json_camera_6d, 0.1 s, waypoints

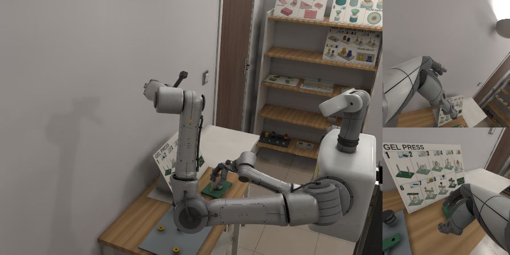R 122 276 1972, -49 83 27, -26 -43 86, 45, tips 13 19 134, 26 82 135, 7 80 135, -11 44 71. L -75 -122 1341, 38 6 92, 85 38 -37, 104, tips 9 10 133, 25 -112 135, 7 -113 135, -11 -113 131. Base. Camera 1252, 3 -90 -44
{"right": {"position": [0.122, 0.276, 1.972], "rotation": [-0.831, -0.354, -0.430, -0.262, -0.433, 0.863], "gripper": 0.045, "thumb": [0.013, 0.019, 0.134], "index": [0.026, 0.082, 0.135], "middle": [0.007, 0.080, 0.135], "ring": [-0.011, 0.044, 0.071]}, "left": {"position": [-0.075, -0.122, 1.341], "rotation": [0.373, -0.923, -0.095, 0.848, 0.380, -0.370], "gripper": 0.104, "thumb": [0.009, 0.010, 0.133], "index": [0.025, -0.112, 0.135], "middle": [0.007, -0.113, 0.135], "ring": [-0.011, -0.113, 0.131]}, "base": [0.000, 0.000, 0.000]}

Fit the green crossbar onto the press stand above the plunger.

{"right": {"position": [0.062, 0.327, 1.908], "rotation": [-0.750, -0.010, -0.661, -0.614, -0.362, 0.702], "gripper": 0.043, "thumb": [0.014, 0.022, 0.134], "index": [0.025, 0.080, 0.135], "middle": [0.007, 0.080, 0.135], "ring": [-0.011, 0.044, 0.072]}, "left": {"position": [-0.075, -0.122, 1.341], "rotation": [0.373, -0.923, -0.095, 0.848, 0.381, -0.370], "gripper": 0.104, "thumb": [0.009, 0.010, 0.133], "index": [0.025, -0.112, 0.135], "middle": [0.007, -0.113, 0.135], "ring": [-0.011, -0.113, 0.131]}, "base": [0.000, 0.000, 0.000]}
